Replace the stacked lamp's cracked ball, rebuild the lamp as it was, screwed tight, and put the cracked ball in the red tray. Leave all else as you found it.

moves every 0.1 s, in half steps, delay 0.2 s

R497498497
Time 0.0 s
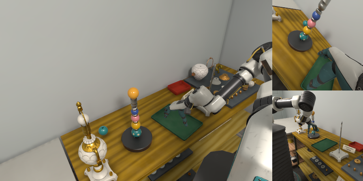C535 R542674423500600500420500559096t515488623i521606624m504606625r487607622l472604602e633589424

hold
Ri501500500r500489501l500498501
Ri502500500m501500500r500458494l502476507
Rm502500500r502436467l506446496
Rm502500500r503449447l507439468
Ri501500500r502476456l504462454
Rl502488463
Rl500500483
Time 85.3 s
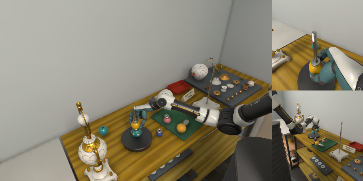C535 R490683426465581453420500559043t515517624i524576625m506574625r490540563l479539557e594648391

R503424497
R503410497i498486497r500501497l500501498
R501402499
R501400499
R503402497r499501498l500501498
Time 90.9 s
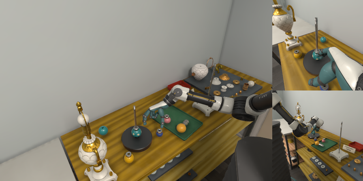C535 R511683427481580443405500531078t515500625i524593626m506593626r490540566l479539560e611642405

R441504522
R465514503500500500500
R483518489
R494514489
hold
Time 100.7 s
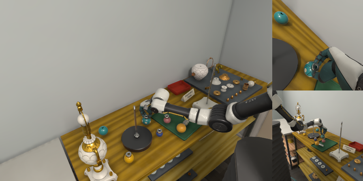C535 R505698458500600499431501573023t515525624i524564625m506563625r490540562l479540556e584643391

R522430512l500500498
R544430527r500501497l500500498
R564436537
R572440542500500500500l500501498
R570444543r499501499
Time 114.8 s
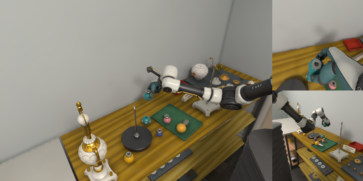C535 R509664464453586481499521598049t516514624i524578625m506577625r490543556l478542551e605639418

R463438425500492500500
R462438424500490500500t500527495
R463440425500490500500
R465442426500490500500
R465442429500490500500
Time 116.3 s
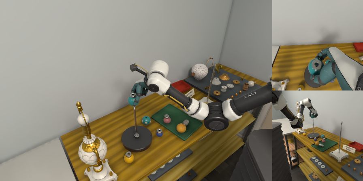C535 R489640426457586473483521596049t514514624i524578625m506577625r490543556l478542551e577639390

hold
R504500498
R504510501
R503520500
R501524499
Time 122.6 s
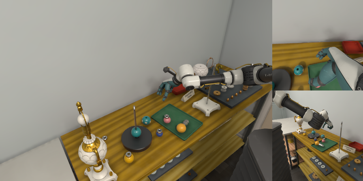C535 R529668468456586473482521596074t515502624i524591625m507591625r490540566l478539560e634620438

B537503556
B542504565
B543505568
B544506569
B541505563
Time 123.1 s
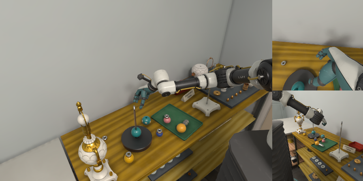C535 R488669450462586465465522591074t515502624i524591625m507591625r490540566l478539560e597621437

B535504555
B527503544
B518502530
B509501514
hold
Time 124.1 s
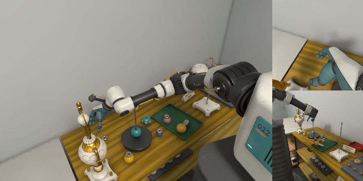C535 R439668412472586457444521580074t515502624i524591625m507591625r490540566l478539560e547619427

hold
hold
hold
R503506506503502500500
R505522513508506500500
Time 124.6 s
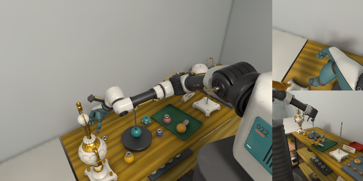C535 R438668411472586457444521580074t515502624i524591625m507591625r490540566l478539560e547620427

R507544525517512499500
R510560536524518500500
R512572543527522500500
R512580546527522500500
R510580542526520502500
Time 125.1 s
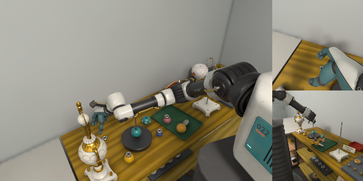C535 R439677418469590469451512586074t515502624i524591625m507591625r490540566l478539560e548630420

R508574532521516501500
R506558517514510499500
R502536504
R500516500
hold
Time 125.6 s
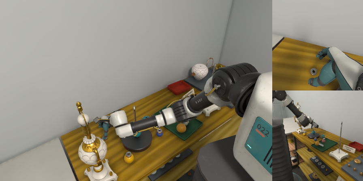C535 R441698429466594493465494593074t515502624i524591625m507591625r490540566l478539560e547643404

R503498500
hold
R501498499t500506500i500495500m500494500
R501506499t500512500i500488500m500488500
R503518500t500512500m500488500
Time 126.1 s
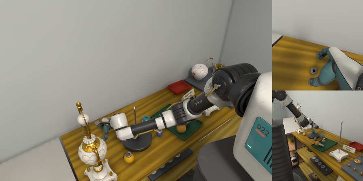C535 R441701429466594494465493593074t515502624i524591625m507591625r490540566l478539560e547644402

R503526503t500506500i500494500m500498500
R504530504t500506500i500498500m500497500l500501499
R503528503t500502500i500496500m500496500l500501500
R500522500t500503500
R501516499t500507499i500495499m500496499r500500499l501500500
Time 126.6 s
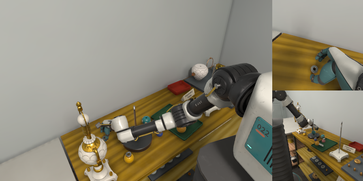C535 R442707430466594494465494593052t515514624i524580626m507581625r490540566l478539560e546645400

R501508499t499500500i500499500m500499500r500500501
Rt500501500
Rr500500501
Rt499500500
hold
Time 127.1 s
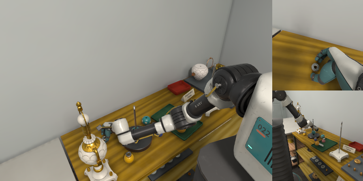C535 R442711430466594493465494593043t516517624i524576625m507576625r490540566l479539559e545646397

R501502499501500499500
R499500499503500494500
R499500499505500488500
R499498499504500487500
R500498497502500489500
Rt498501501
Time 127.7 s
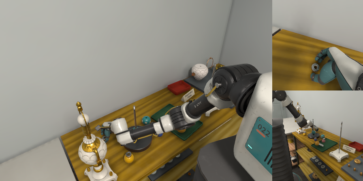C535 R442711430470595494464494593044t516517624i524576626m507576625r490540566l479539559e543646397

R501498499503500497500
hold
Rt498500500
Rt499508499i500494500m500494500
Rt499514499i500488500m500488500
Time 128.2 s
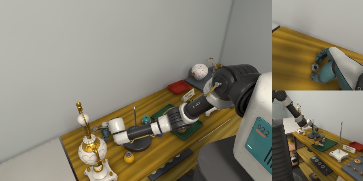C535 R442711430475597496464495593044t516517625i524576626m507576625r490540566l479539559e540646395

Ri500488500m500488500
Ri500492500
Rt500504499i500499499m499498499r500500499
Rt501509497i499498498m499497497r500500497l500500498
R503498497t501512496i499496498m499495497
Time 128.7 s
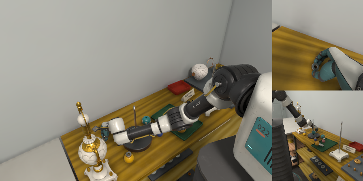C535 R442711430475597496464494593025t515526625i524566626m507566626r490540566l479539559e540646395

R501486499m500495498r500500497l500500497
R501474499t500509498r500500497
R501468499t500506499r500500497l501501498
R501470499r500500497l501501498
R501480499i500497500r500500497l500501498
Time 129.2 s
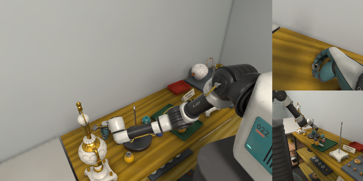C535 R442708430475597496464495593023t515528624i524566625m506567625r490540562l479539556e541645397

R500490497m500496499l500500498
Rt500508498r500501497l500500498
hold
hold
Ri499497499m500495498r499501499l500501499
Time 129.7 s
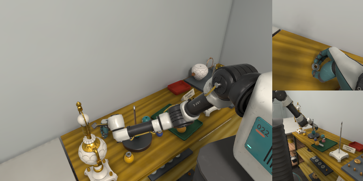C535 R442705430475597496464494593023t515528624i524565625m506566625r491540558l479540553e542645399

hold
R500496497
Rr500502499l500501499
hold
hold
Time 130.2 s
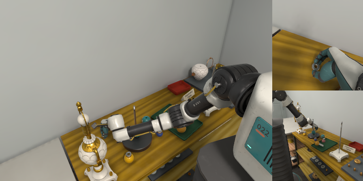C535 R442705430475597496464494593023t515528624i524565625m506566625r490541557l478541552e542645398

R504486498500500506500
R504476498501500514500
R504472498502500515500
R504472498501500514500
R503482497
Rt499507498
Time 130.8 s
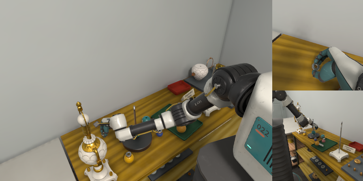C535 R442701430468595497465491593023t515528624i524565625m506566625r490543556l478542551e546644401

hold
hold
R501480499
R503460497
R505434494501502501500
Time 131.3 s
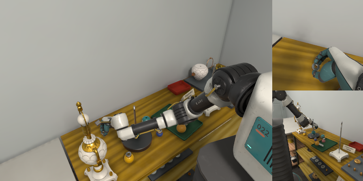C535 R442699430465593496465490593023t514528624i524565625m506566625r490543556l478542551e548644403

R508414488500504500500
R509402481500506500500
R510398477500508500500t500509498m500494498
R513396477500510500500t501510498i499496499
R512402478500510500500t501511498
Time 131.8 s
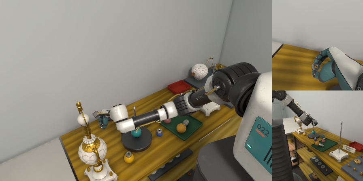C535 R443681428464593498468490594023t514528624i524565625m506566625r490543556l478542551e550638412

R508424483
R505450488500504500500
R503476494t500508498
Rt500506498i500497499m500495498
hold
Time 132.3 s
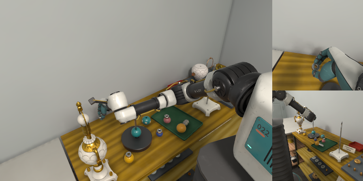C535 R446660423463593500474490596022t515528624i523565625m506566625r490543556l478542551e548629420

R500496497t500507498
Ri499498500m500496499
B493499496
B481498490
B468497484
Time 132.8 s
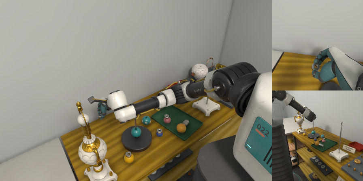C535 R446659423463593500475490596023t515527624i524565625m506566625r490543556l478542551e548628421

B458496478
B449495473
B442494470
B439494468
B442495469
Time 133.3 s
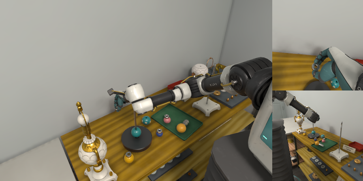C535 R470659439463593503481490598023t515528624i523565625m506566625r490543556l478542551e572627431

B446495471
B451495474
B461496480
B472498485
R491500498501500499500 B486499492
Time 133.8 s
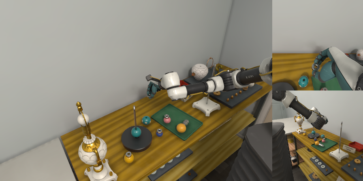C535 R515659462463593507492490599023t514528624i523565625m506566625r490543556l478542551e613629441

hold
hold
hold
hold
hold
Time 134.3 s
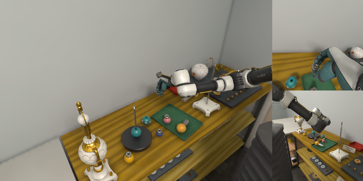C535 R525659467464593508495490599023t514528624i523565625m506566625r490543556l478542551e623630442

hold
R503496497
hold
hold
R491492486
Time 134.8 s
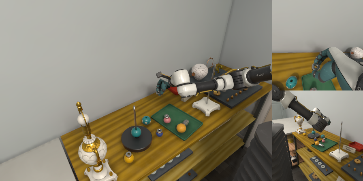C535 R526659467464593508495489599023t514528624i523565625m506566625r490543556l478542551e624629443

R482484472
R470474453
R458468434
R450464424
R449462423
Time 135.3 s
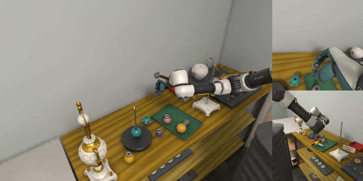C535 R522656462464593508495489599023t514528624i523565625m506566625r490543556l478542551e618635436

R449460423
R449460423
R452460423
R452462423
R456470435
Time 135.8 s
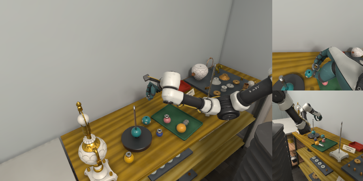C535 R508647441465593508495489599023t514528624i523565625m506566625r490543556l478542551e596645407

R463480449
R472498469
R480508484
R491508495
hold
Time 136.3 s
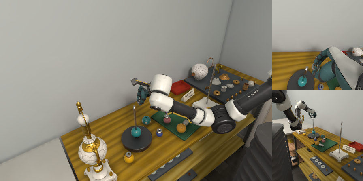C535 R496641425465593508495489599023t514528624i523565625m506566625r490543556l478542551e582642389

hold
Rt500506499i500497499m500495498
hold
hold
hold
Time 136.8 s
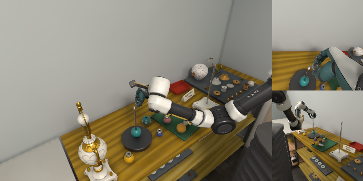C535 R495643425464593508495489599023t514528624i523565625m506566625r490543556l478542551e582642388

R504496498
hold
hold
hold
R490496502499500501500
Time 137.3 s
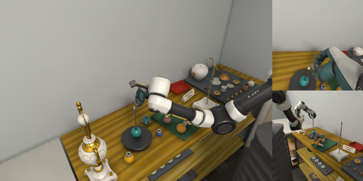C535 R495643425464593508495489599023t514527624i524564625m506566625r490543556l478542551e582642388

R478496504
R476502502499502501500
R482506499497502503500
R491510498
R499510499
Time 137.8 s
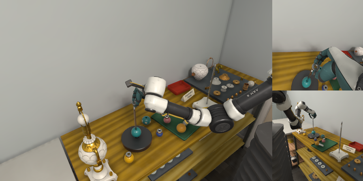C535 R490644426463593507496491600023t514527624i524564625m506566625r490543556l478542551e579640388

R504512498
R504512498
R503512497
R503514497
R501524499
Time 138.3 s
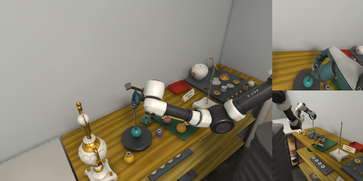C535 R490648426463593507496491600023t514527624i524564625m506566625r490543556l478542551e581641388

R501536499
R503548497t501508498
R503558497
R501560499
R503562497
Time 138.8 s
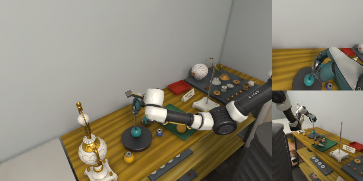C535 R490658426463593507496491600023t515527624i524564625m506566625r490543556l478542551e584643388

R503562497
R503560500
R503562500
R501558499
R503548497
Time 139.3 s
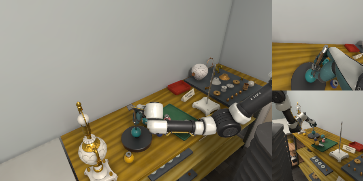C535 R490678426463593507496491600023t515527624i524564625m506566625r490543556l478542551e588646387

R503534497
R503520497
R501512499
hold
hold
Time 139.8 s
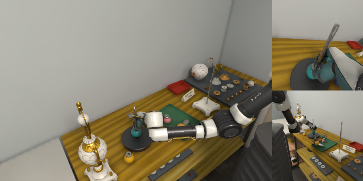C535 R490688426463593507496491600023t515527624i524564625m506566625r490543556l478542551e589647386

hold
R501498499500496500500t500504499i500499499m500498499
R503498500500492500500t499500500i500499500m500499500
R504496498500490500500t500498500i500502500m500502500
R504494498500490500500t500496500i500504500m500504500
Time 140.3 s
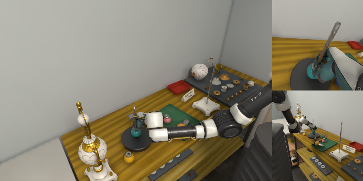C535 R490688426463593506494491599023t515527624i524565625m506566625r490543556l478542551e589647386

R513484498500496500500t500490500i500513500m500511500r500499502l500499501
R522470496500502500500t500478500i500524500m500522500r500497503l501498505
R536454490500504500500t500481500r500498506l500498503
R545446481499500501500r500499504l501498505
R541462467497486503500m500504500l500499504
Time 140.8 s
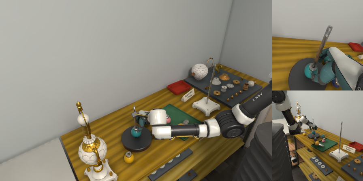C535 R493684425463593504490491599056t515511625i524583625m506583625r490541558l478541554e593649388

R532484453494472503500r500500502l501499504
R525502441492458506500r500500502l500500502
R521512433489450506500r500500502l500500502
R520516428489446506500r500500502l500500501
R520516426489444509500r500500502
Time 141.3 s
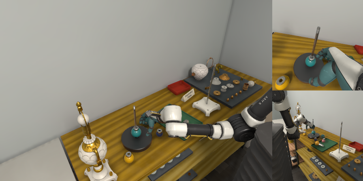C535 R502679413460591490467496594072t515503624i524590625m506590625r490540563l479539559e606655387

R518516427489446509500r500500502
R516516430489446506500
R503516438489446506500
R487516452489448506500
R459514476490454505500
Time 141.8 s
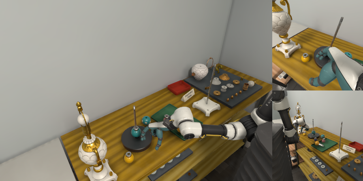C535 R507685391469586460422501562072t515503624i524590625m506590625r490540566l478539560e621658389

R435512503492462506500
R415508525493472505500
R407506539496478502500
R415508539497484503500
R433514528499490501500
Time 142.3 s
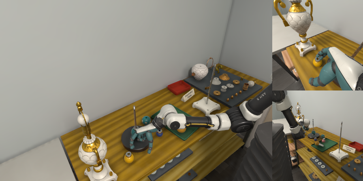C535 R490688392482582445406501533072t515503624i524590625m506590625r490540566l478539560e602651400

R459522512500496500500
R480524501501498501500
R497516497
hold
hold
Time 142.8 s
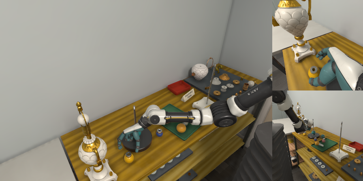C535 R480694395484581444404500527072t515503624i524590625m506590625r490540566l478539560e589645399

R500512497
R500530494
R501544490
R501552487
R500544489
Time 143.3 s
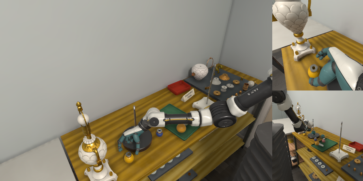C535 R480701394484581444404500528072t515503624i524590625m506590625r490540566l478539560e588644398

R500534492500502500500
R501516493
hold
hold
hold
